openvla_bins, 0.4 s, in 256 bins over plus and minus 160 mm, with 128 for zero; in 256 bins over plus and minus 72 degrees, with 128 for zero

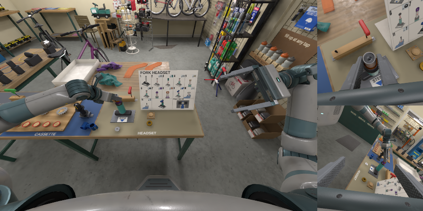R 273 -47 411, -96 24 15, -19 -94 27, 128. L -269 -47 683, 21 6 98, 94 26 -22, 35. Base. Head 0 50. Camera 675, 0 -64 -77

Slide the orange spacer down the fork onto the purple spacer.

128 128 128 128 128 128 255 128 128 128 128 128 128 97 128 128 128 128 128
